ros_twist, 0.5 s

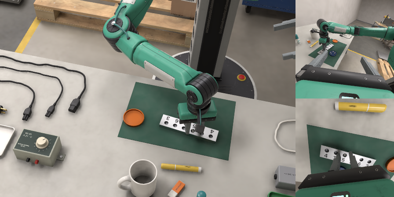R 688 -135 29, -1 0 -100, 19 -98 -1, 27. L 492 115 251, 9 -94 -32, -99 -11 5, 110. Camera 1430 -268 1127, -61 -1 -79, -6 100 3

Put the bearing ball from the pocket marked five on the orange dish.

right_twist: {linear: {x: 0.000, y: -0.002, z: 0.018}, angular: {x: 0.01, y: 0.00, z: -0.01}}
right_gripper: {position: 0.000}
left_twist: {linear: {x: 0.000, y: 0.000, z: 0.000}, angular: {x: 0.00, y: 0.00, z: 0.00}}
left_gripper: {position: 0.110}
